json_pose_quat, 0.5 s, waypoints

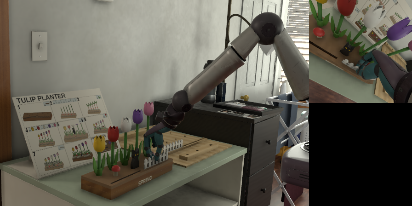R 563 242 75, -7 -2 -100, 100 4 -7, 1, tips 15 39 124, 24 54 125, 6 54 125, -10 43 56, -22 42 51. Base. Camera -197 1248 495, 60 -78 -17, -79 -62 5
{"arm": {"position": [0.563, 0.242, 0.075], "rotation": [0.019, -0.690, -0.722, 0.033], "gripper": 0.001, "thumb": [0.015, 0.039, 0.124], "index": [0.024, 0.054, 0.125], "middle": [0.006, 0.054, 0.125], "ring": [-0.010, 0.043, 0.056], "little": [-0.022, 0.042, 0.051]}, "base": [0.000, 0.000, 0.000]}

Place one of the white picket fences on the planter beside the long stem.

{"arm": {"position": [0.563, 0.242, 0.074], "rotation": [0.020, -0.691, -0.722, 0.033], "gripper": 0.010, "thumb": [0.015, 0.035, 0.124], "index": [0.023, 0.058, 0.125], "middle": [0.006, 0.059, 0.125], "ring": [-0.010, 0.042, 0.056], "little": [-0.021, 0.042, 0.051]}}
